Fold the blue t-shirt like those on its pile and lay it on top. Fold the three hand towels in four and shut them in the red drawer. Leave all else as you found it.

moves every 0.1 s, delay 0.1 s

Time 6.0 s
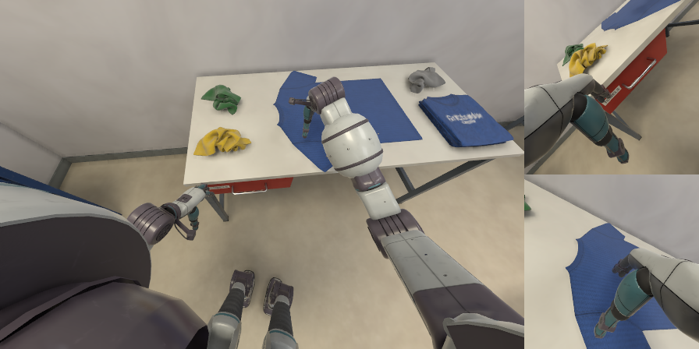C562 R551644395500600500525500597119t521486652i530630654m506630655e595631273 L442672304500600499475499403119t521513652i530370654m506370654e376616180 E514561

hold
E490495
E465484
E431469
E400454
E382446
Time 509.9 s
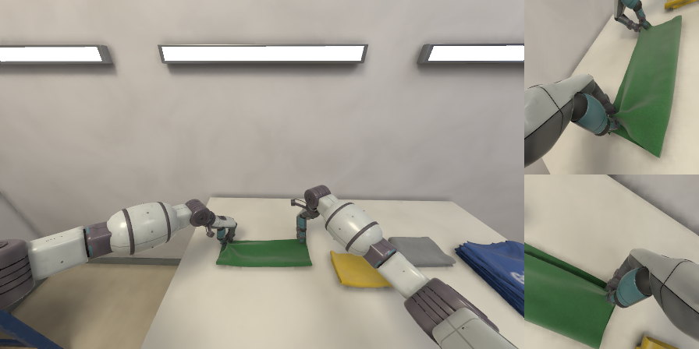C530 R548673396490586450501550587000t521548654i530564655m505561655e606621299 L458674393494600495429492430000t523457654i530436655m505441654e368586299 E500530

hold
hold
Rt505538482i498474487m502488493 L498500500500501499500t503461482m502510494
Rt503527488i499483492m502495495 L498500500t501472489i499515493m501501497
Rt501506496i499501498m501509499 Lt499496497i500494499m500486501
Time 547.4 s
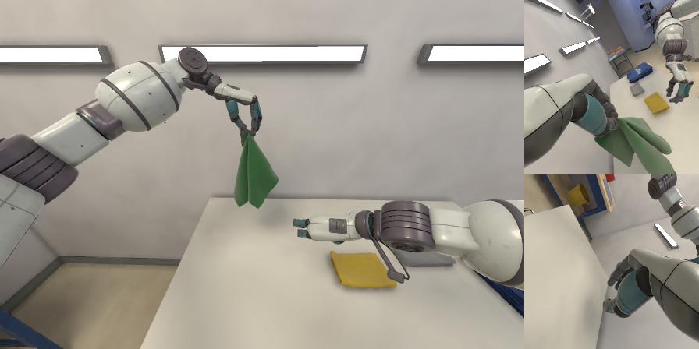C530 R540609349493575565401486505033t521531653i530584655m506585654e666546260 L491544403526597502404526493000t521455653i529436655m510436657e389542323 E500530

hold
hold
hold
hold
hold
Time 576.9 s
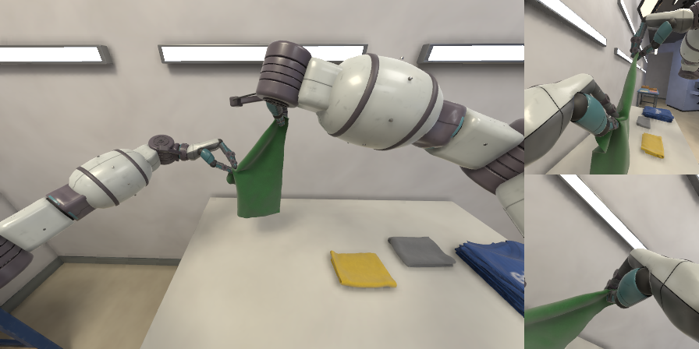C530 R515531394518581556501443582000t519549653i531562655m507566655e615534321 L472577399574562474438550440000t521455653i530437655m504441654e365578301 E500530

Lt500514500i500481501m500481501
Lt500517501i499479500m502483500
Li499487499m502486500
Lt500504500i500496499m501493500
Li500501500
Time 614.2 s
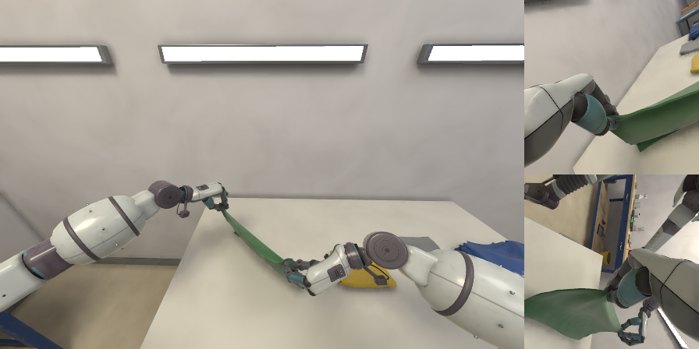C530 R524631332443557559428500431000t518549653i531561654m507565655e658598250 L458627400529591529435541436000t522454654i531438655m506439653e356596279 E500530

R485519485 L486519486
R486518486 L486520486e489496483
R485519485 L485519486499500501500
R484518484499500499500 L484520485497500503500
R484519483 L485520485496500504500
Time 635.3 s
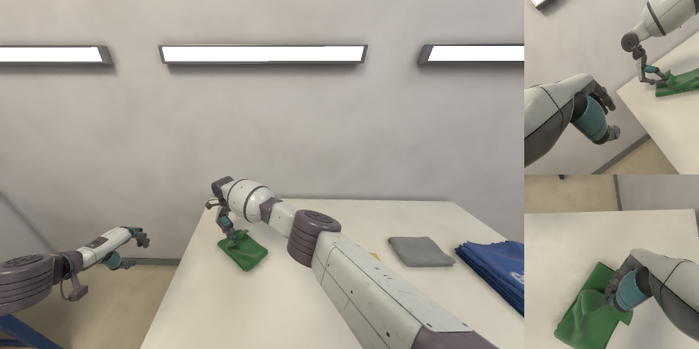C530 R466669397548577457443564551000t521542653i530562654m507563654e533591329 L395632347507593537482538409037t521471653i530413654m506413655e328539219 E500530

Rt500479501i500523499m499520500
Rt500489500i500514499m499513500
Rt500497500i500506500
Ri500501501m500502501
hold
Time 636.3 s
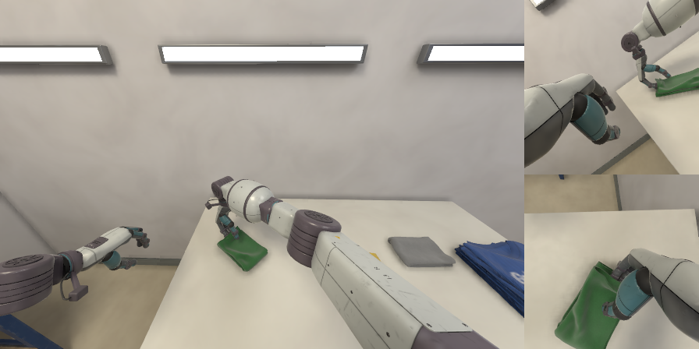C530 R466669397548577457443564551045t521525653i530590655m506591655e533591329 L395632347507593537482538409037t521471653i530413654m506413655e328539219 E500530

R500495500504500504500e522500503
R502492500506500507500e533501504
R502490500508500509500
R503491499508500510500
R502492498508500510500
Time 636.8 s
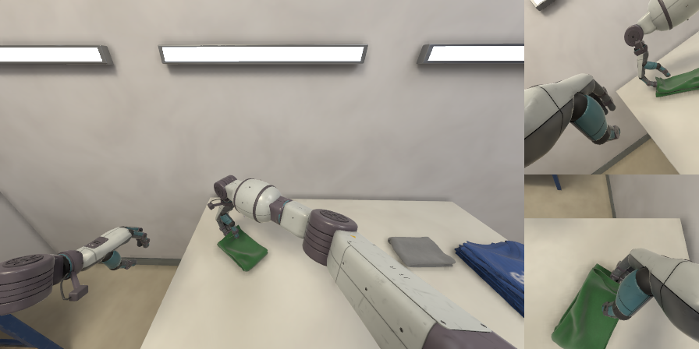C530 R465666397541584465437554556045t521525653i530590655m506591655e546592330 L395632347507593537482538409037t521471653i530413654m506413655e328539219 E500530

R502493498508501510500
R502494498508501510500
R503494498508500510500
R504494497508500510500
R505495496508500510500
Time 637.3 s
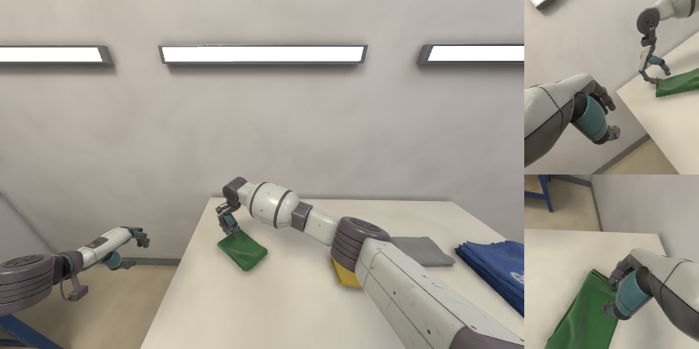C530 R466662397524595479429532563045t521525653i530590655m506591655e565598328 L395632347507593537482538409037t521471653i530413654m506413655e328539219 E500530

R505495495509500510500
R506497494509500510500
R507497494508500510500
R508497494508500510500
R509498493508500509500e529511485
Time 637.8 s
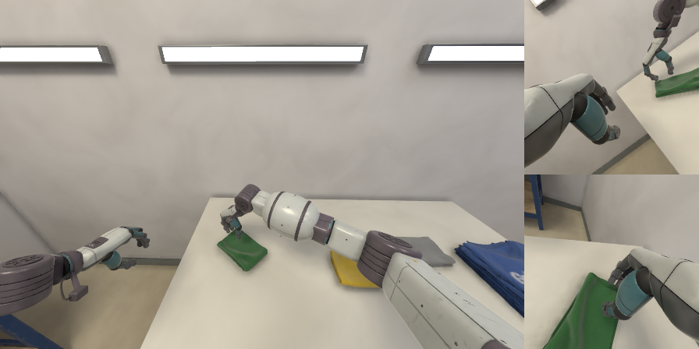C530 R468660395506600495426508567045t521525653i530590655m506591655e582605321 L395632347507593537482538409037t521471653i530413654m506413655e328539219 E500530

R507500493506500508500e523509487
R505500496504500506500
R502501498502500503500
R501501500501500501500
hold
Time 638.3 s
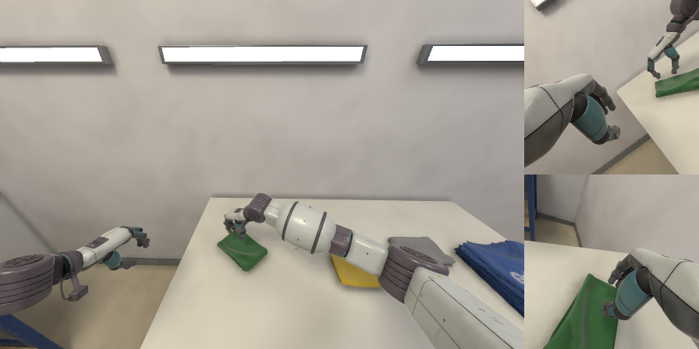C530 R470659393494600506426491567045t521525653i530590655m506591655e592609315 L395632347507593537482538409037t521471653i530413654m506413655e328539219 E500530

R500500500
R500499499
R504492495501501501500
R509483491502502502500
R515475486503504503500
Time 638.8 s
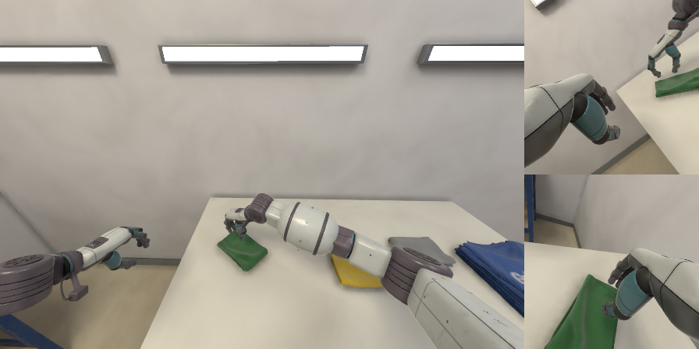C530 R472656391492599507427490567045t521525653i530590655m506591655e594609314 L395632347507593537482538409037t521471653i530413654m506413655e329539219 E500530

R521472482504505504500
R524476480504506504500
R526483481503507503500
R528488481502507502500
R530489481502507501500e530499480
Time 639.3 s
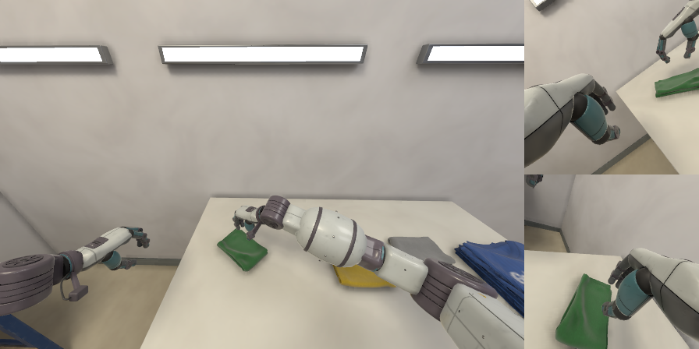C530 R483644382487598515435480574045t521525653i530590655m506591655e608611306 L395632347507593537482538409037t521471653i530413654m506413655e328539219 E500530

R532490481502507501500e530497479
R534491481502507501500e530498477
R536493480502507501500e531498474
R537493481502507501500
R539494481502507502500
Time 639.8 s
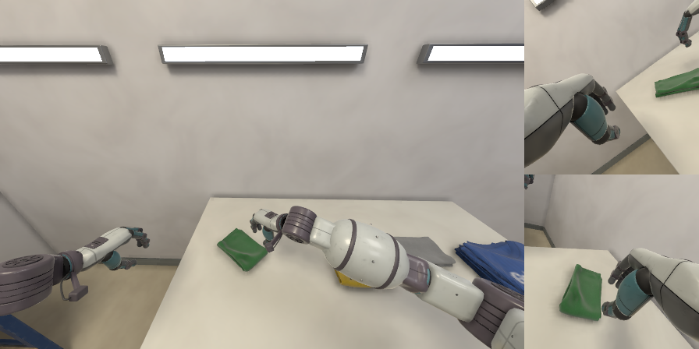C530 R502639372487597521446475581045t521525653i530590655m506591655e625610293 L395632347508593537482538409037t521471653i530413654m506413655e328539219 E500530

R542496481502508502500
R544497481502508501500
R544497482502507501500e534484465
R537499485501505501500
R528499489501504500500
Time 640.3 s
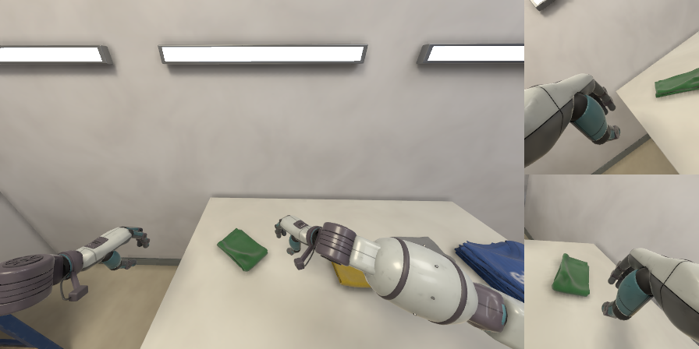C530 R525637362487595528459470586045t521525653i530590655m506591655e644606274 L395632347507593537482538409037t521471653i530413654m506413655e328539219 E500530

R514501494
R504501499500501500500
R500501501
hold
hold
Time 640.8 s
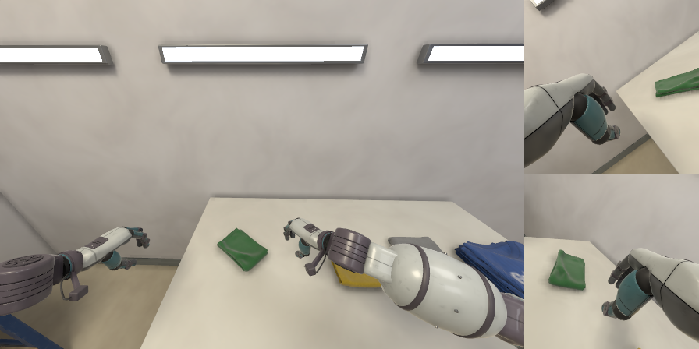C530 R530637360487595528461469587045t521525653i530590655m506591655e650603267 L395632347507593537482538409037t521471653i530413654m506413655e328539219 E500530

hold
hold
R501500500
hold
hold
hold
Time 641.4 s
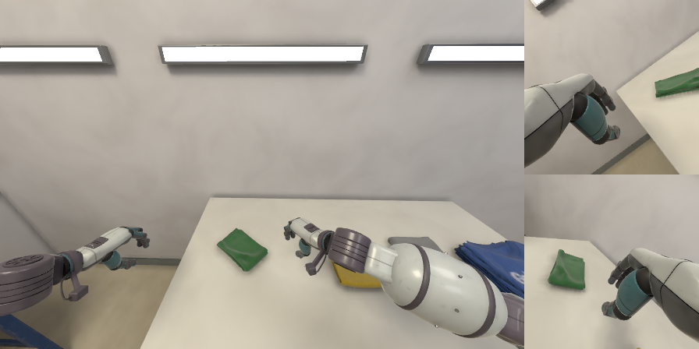C530 R530637360487595528461469587045t521525653i530590655m506591655e650602267 L395632347507593537482538409037t521471653i530413654m506413655e328539219 E500530

E500509
E500533
E500563
E500585
E500586
E500565
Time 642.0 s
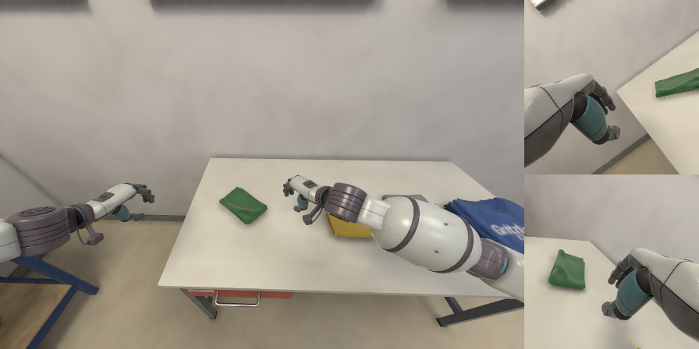C545 R530632362487595528461469587045t521525653i530590655m506591655e650597269 L395627349507593537482538409037t521471653i530413654m506413655e328534221 E500545

hold
hold
hold
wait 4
B500499500
B499496500
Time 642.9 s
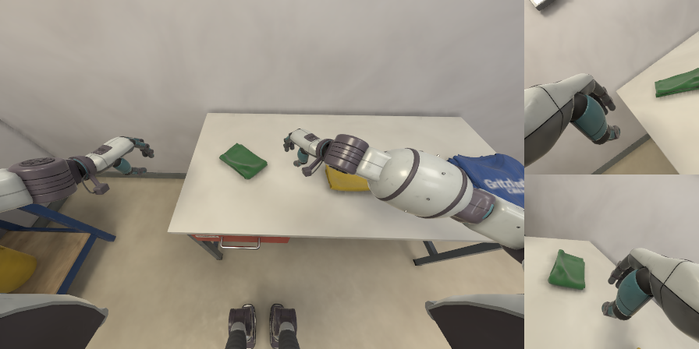C555 R530629364487595528461469587045t521525653i530590655m506591655e650594271 L395624351507593537482538409037t521471653i530413654m506413655e328531223 E500555

R500500500 B498492501
B497487501
B496483501
B495479501
B495476502
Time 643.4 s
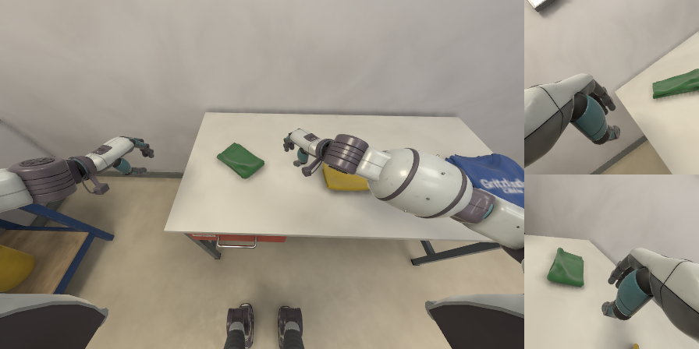C555 R530628364488595528461469587045t521525653i530590655m506591655e650594271 L395624351508593537482538409037t521471653i530413654m506413655e329531223 E500555

B494473503
B493470503
B493467503
B493465502
B492464503
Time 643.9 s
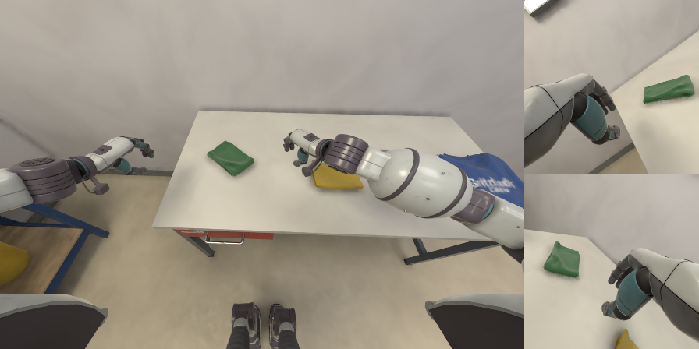C555 R531628364488595528461469587045t521525653i530590655m506591655e650594271 L395624351508593537482538409037t521471653i530413654m506413655e329531223 E500555

B491463503
B491462503
B492462503
B492462503
B492463503
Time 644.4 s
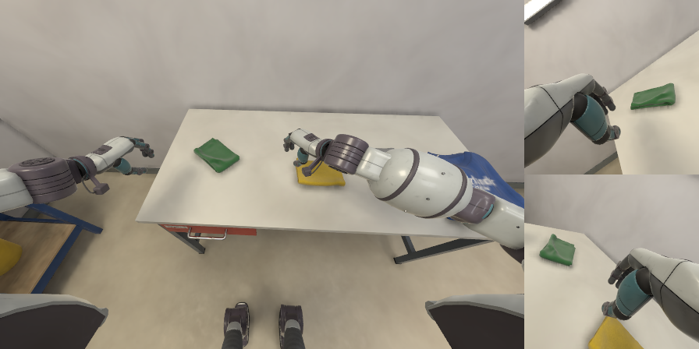C555 R530628364487595528461469587045t521525653i530590655m506591655e650594271 L395624351507593537482538409037t521471653i530413654m506413655e328531223 E500555

B492464503
B492466503
B492468503
B493470502
B494473502
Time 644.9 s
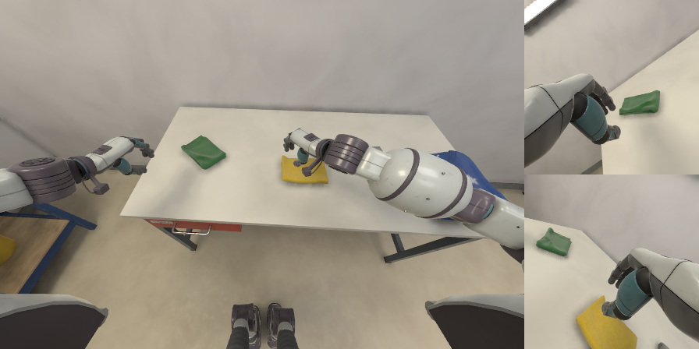C555 R530628364487595528461469587045t521525653i530590655m506591655e649594271 L395623351507593537482538409037t521471653i530413654m506413655e328531223 E500555

B495476502
B496480502
B497484501
B497488501
B498492501
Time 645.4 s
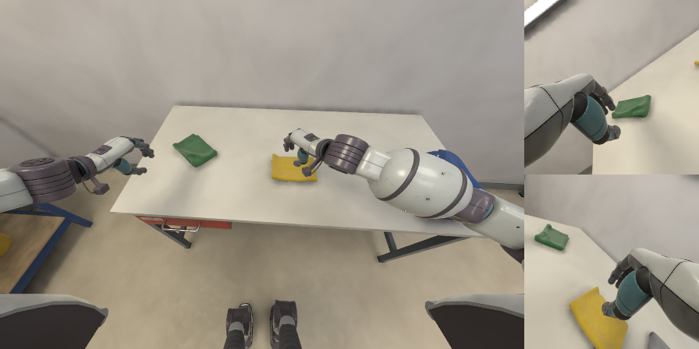C555 R530629364487595528461469587045t521525653i530590655m506591655e649594271 L395623351507593537482538409037t521471653i530413654m506413655e328531223 E500555

B499496500
hold
hold
hold
hold
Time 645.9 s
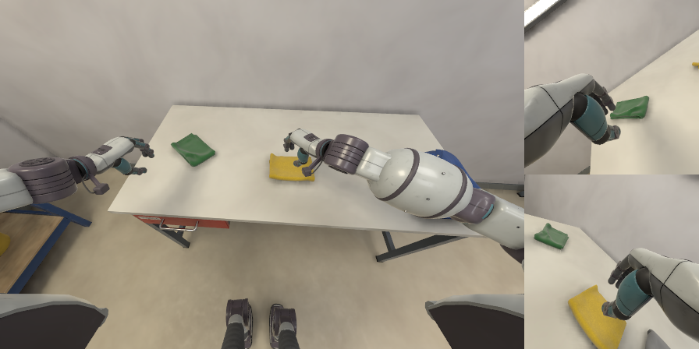C555 R530629364487595528461469587045t521525653i530590655m506591655e650594271 L395624351507593537482538409037t521471653i530413654m506413655e328531223 E500555

hold
L502502489501499500500t500499500m500501500
L503506477503499500500t500495500i500504500m500505500
L505509464505499499500
L506514456506498499500t500496500i500505500m500505500
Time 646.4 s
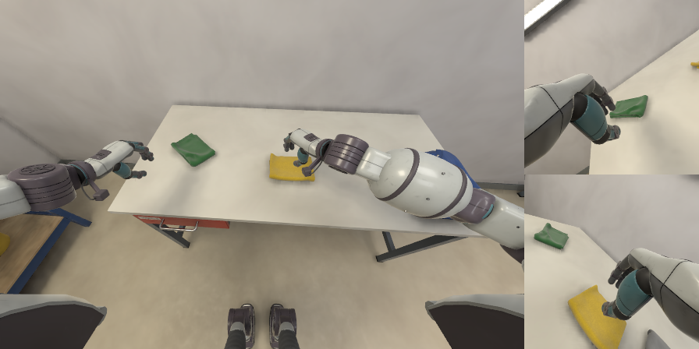C555 R530629363487595528461469587045t521525653i530590655m506591655e649594270 L396625346507592539483540410035t521470653i530414654m506414655e328529220 E500555

L506517454506497499500t501498500i500502500m500502500
L507520456506497499500t501489497i500507498m500504498
L507522460506498499500t500499500i500501500m500501500
L507524463506498499500t500496499i500503499m500502499
L506526467505498499500t499505502i500497501m500499501
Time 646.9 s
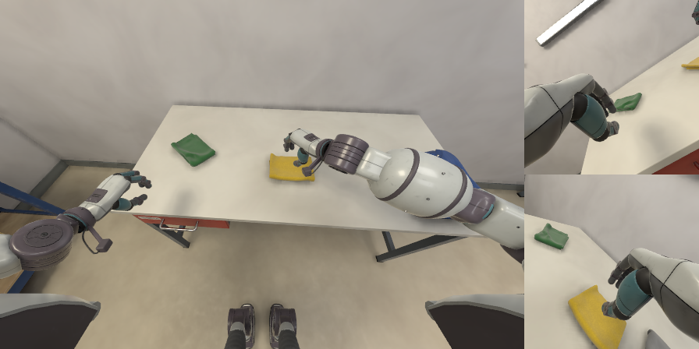C555 R530628364487595528461469587045t521525653i530590655m506591655e649594271 L399633324507586550488551415019t522460652i530422653m506420654e329526213 E500555

L506528469505498499500t500503501i500499501
L505529472505498499500
L505531475505498499500
L505535478505498500500
L505538479505498500500
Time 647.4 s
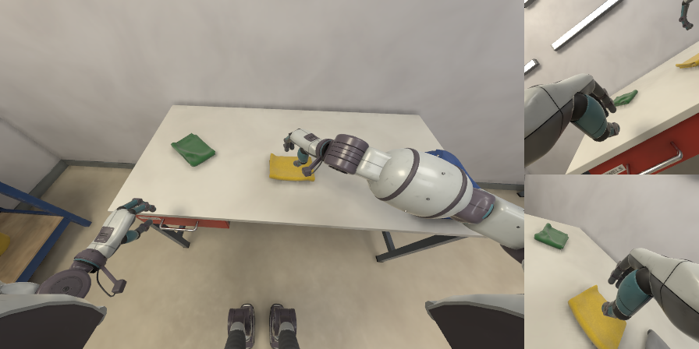C555 R530628364487595528461469587045t521525653i530590655m506591655e649594271 L402648308507580560492560420024t521464653i530420655m506420655e328536219 E500555

L506541480505498500500
L506543482505498500500
L505545484505498500500
L504546486504499500500
L504539490503499500500
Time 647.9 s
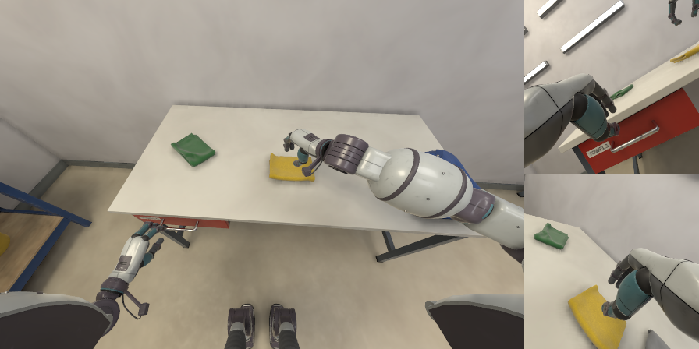C555 R530628364487595528461469587045t521525653i530590655m506591655e650594271 L405670298505573568495568427024t521465653i530420655m506420655e330560229 E500555

L503528494502498500500e508529513
L502515498e505516508
hold
hold
hold
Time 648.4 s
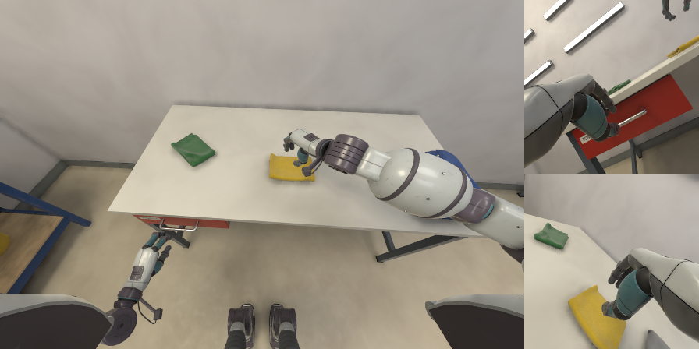C555 R530628363487595528461469587045t521525653i530590655m506591655e649594271 L407682295504571571496571430024t521465653i530420655m506420655e333574233 E500555

hold
hold
L499500500
hold
hold
hold
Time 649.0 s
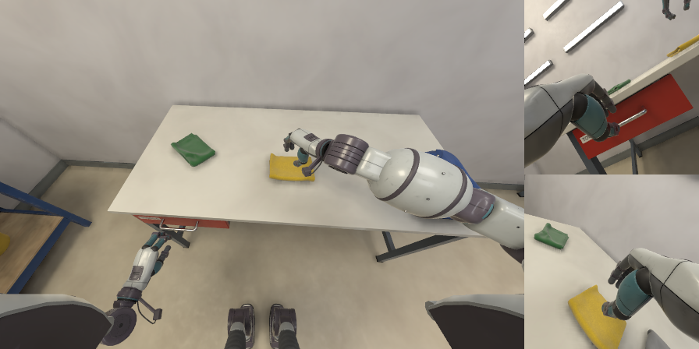C555 R530628364487595528461469587045t521525653i530590655m506591655e649594271 L406682295504571570496570429024t521465653i530420655m506420655e333573233 E500555

L500503505t500503500i500497500m500497500
L501506512
L502509519t500502500
L502512522
L502514523
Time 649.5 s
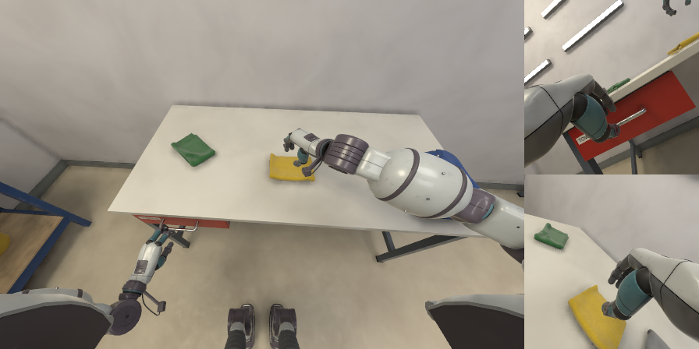C555 R530628364487595528461469587045t521525653i530590655m506591655e650594271 L407685301504571570496571429030t521467653i530417655m506417655e334576235 E500555

L501516522
L501517521500500500500
L502518519
L501515515
L500511510e505508509
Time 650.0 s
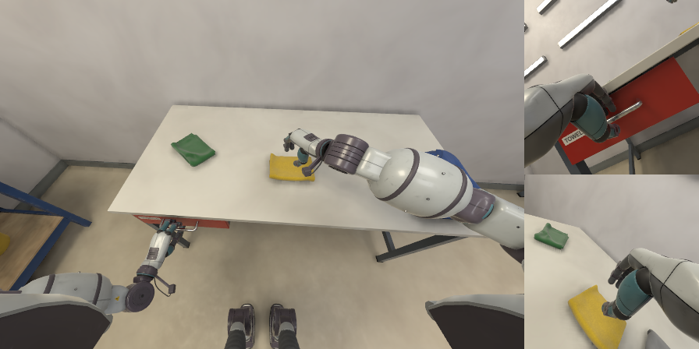C555 R530628363487595528461469587045t521525653i530590655m506591655e650594271 L408694312504571571496571430030t521467653i530417655m506417655e337583240 E500555

L500506505
hold
hold
hold
Lt500498500i500503500m500502500
Lt500494500i500506500m500505500
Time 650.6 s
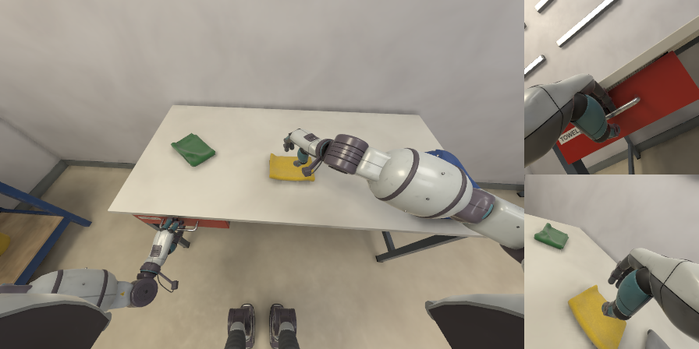C555 R530629364487595528461469587045t521525653i530590655m506591655e649594271 L408697314504571571496571429030t521467653i530417655m506417655e339586242 E500555

Li500506500m500505500
Lt500495500i500506500m500505500
Lt500496500i500506500m500505500
Lt500496500i500506500m500505500
Lt500496500i500506500m500505500
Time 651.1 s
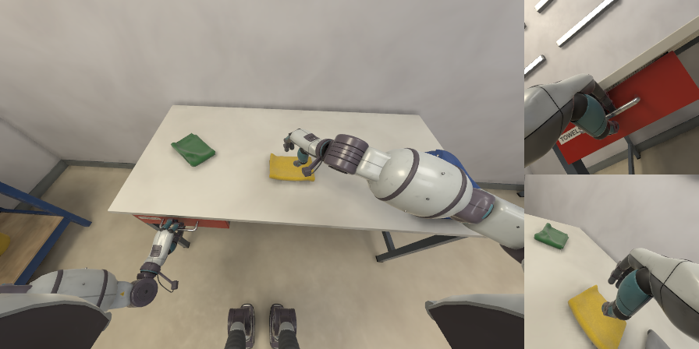C555 R530629364487595528461469587045t521525653i530590655m506591655e649594271 L408697314504571571496571429014t522460653i530426655m506425655e339586242 E500555

Lt500496500i500506500m500505500
Lt500496500i500507500m500505500
Lt500495500i500504499m500506500
Lt500495500i500502499m500506500
Lt500495500
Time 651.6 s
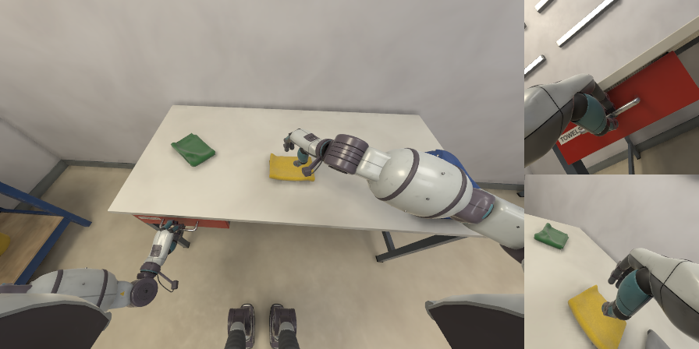C555 R530629364487595528461469587045t521525653i530590655m506591655e649594271 L408697314504571571496571429000t522453653i530432656m506433655e339586242 E500555

Lt500499499i500503499m500501499
Lt501488495i499512495m501504497
Lt503475489i499521491m501508495
Lt504467484i498525488m501511494
L500499493t504469485i498524489
L500498486m500507496
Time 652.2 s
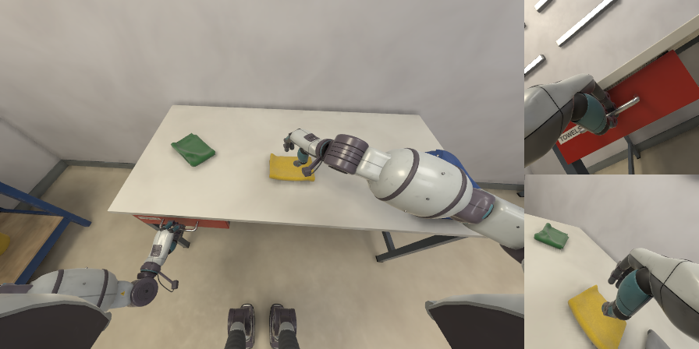C555 R530629364487595528461469587045t521525653i530590655m506591655e650594270 L407697314504571570496571429000t522449652i532435654m506438653e339586242 E500555

L499498477t504471486
L498497471
L497497471
L497497472
L497497472
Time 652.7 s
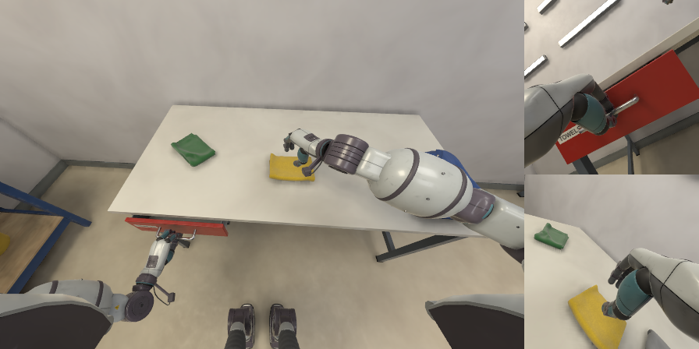C555 R530628364487595528461469587045t521525653i530590655m506591655e650594271 L407697304504571570496570429000t521448651i529435654m505439652e338586239 E500555

L497497471
L497497471e498497495
L497497471
L497497472
L497497472
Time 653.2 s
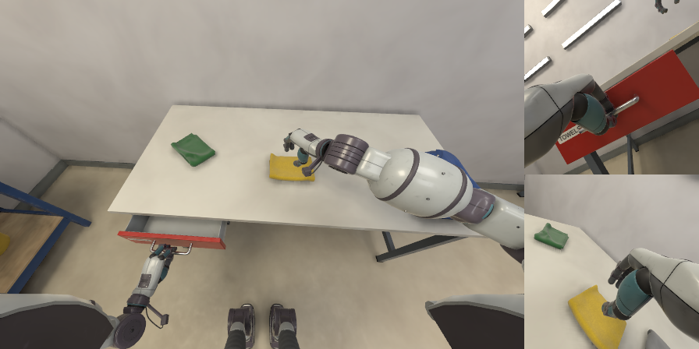C555 R530629363487595528461469587045t521525653i530590655m506591655e650594270 L406697289504571570496571429000t521448651i529435654m505439652e338585235 E500555

L497497471
L497497471
L497497471
L497497471
L497497471i500524488m501505497
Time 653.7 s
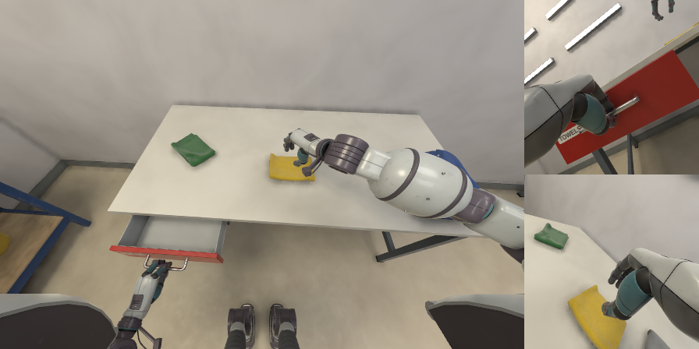C555 R530628364487595528461469587045t521525653i530590655m506591655e650594270 L405697275504571570496571429000t521448651i529435654m505439652e337586231 E500555

L498497472e500501496
L498497477
L498497484
L499497491
hold
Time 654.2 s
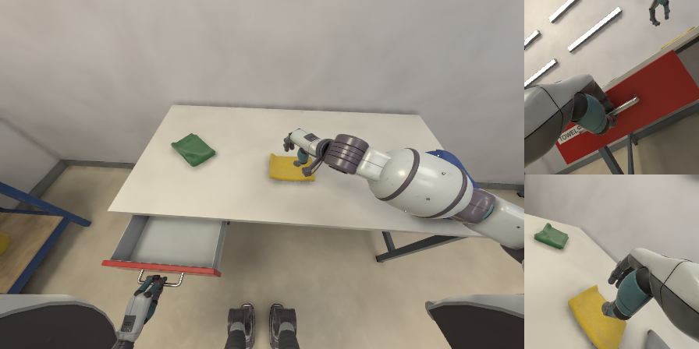C555 R530628363487595528461469587045t521525653i530590655m506591655e650594271 L404697263504571571496571429000t521448651i529436654m506439652e338587229 E500555

hold
hold
L499497495
L499497492
L499497488
L499497485
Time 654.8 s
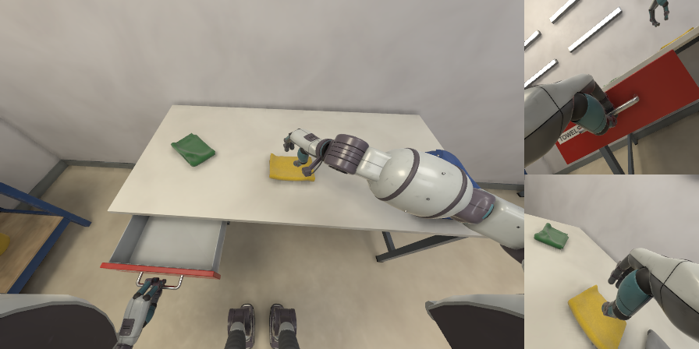C555 R530628363487595528461469587045t521525653i530590655m506591655e650594270 L404697260504571571496571429000t521448651i529436654m506439652e338588228 E500555

L498497483
L498497483
L499497484
L499497485t505470486m500504498
L499497487
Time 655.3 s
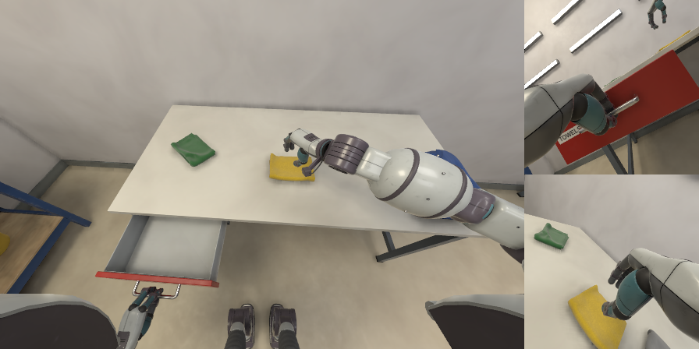C555 R530628363487595528461469587045t521525653i530590655m506591655e650594270 L404697253504571571496571429000t521448651i529436654m506439652e338589226 E500555

L499497490
L499497494
hold
hold
hold
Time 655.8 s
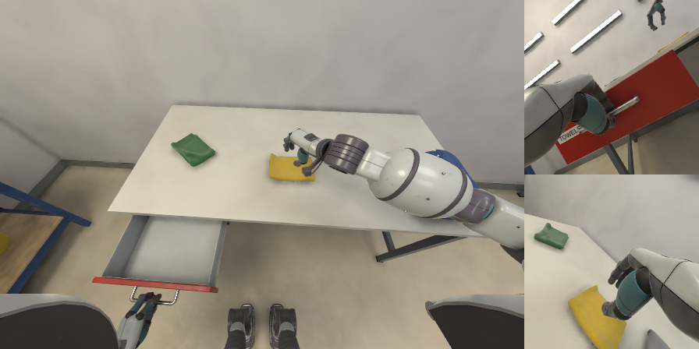C555 R530628363487595528461469587045t521525653i530590655m506591655e650594270 L403697249504571571496571429000t521448651i529436654m505439652e339590225 E500555

L499497496
L499497494
L499497490
L499497488
L499497486e501502500
L499497487
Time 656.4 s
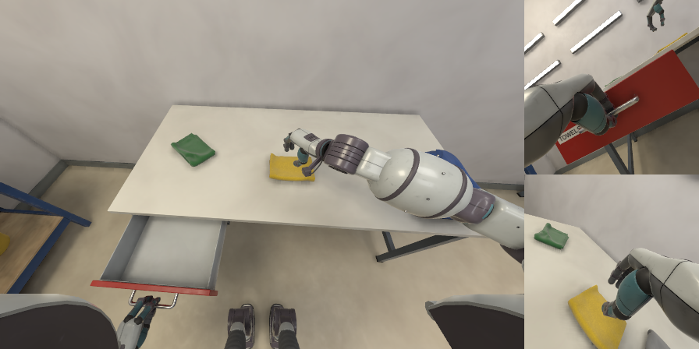C555 R530628363487595528461469587045t521525653i530590655m506591655e650594270 L403697246504571571496571429000t521448651i529436654m505438652e339590224 E500555

L499497490
L499498492
hold
hold
hold
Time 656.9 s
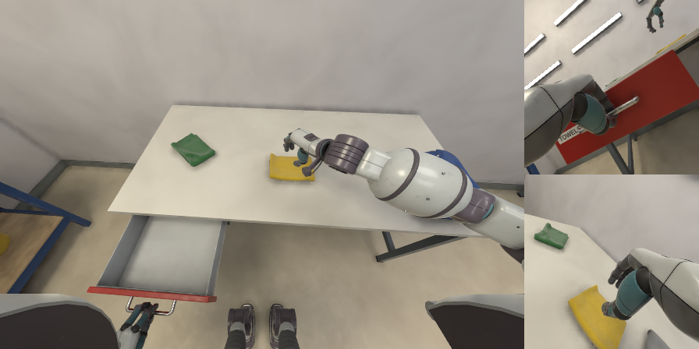C555 R530628363487595528461469587045t521525653i530590655m506591655e650594271 L403697242504571571496571429000t521448651i529436654m505439652e339592224 E500555

L499497494i500525488m501503499
L499497490e499498492
L499497488e499498490
L499498488e499498491
L499498489
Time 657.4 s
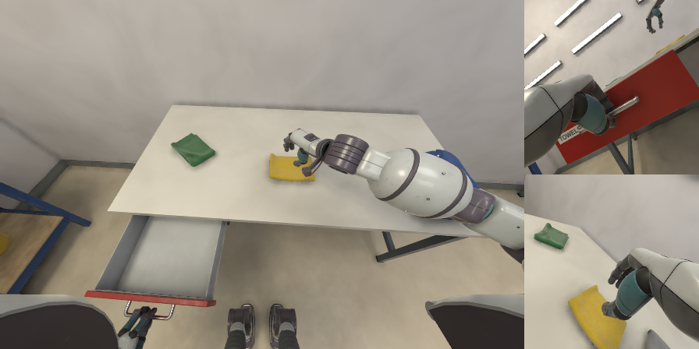C555 R530628363487595528461469587045t521525653i530590655m506591655e650594270 L403697239504571571496571429000t521448651i529435654m506438653e340591221 E500555

L499497489
hold
hold
hold
L499498495
L499498492
